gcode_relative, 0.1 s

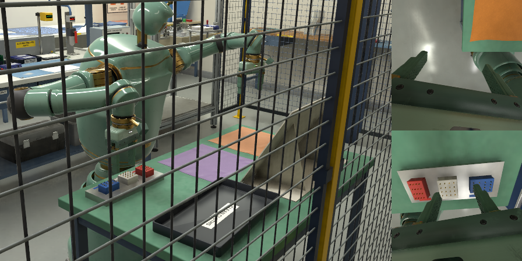R 375 -441 82, 0 0 -100, -3 -100 0, 64. L 448 365 158, -1 1 -100, -39 -92 0, 110. Base. Camera 1129 -1452 615, -43 84 -32, 88 47 3

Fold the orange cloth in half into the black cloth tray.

T1 G91 G1 X7.1 Y22.6 Z1.3 A0.1 B0.0 C3.7 S64.0
T2 G91 G1 X5.3 Y-4.2 Z-3.1 A-0.2 B0.1 C-3.5 S110.0
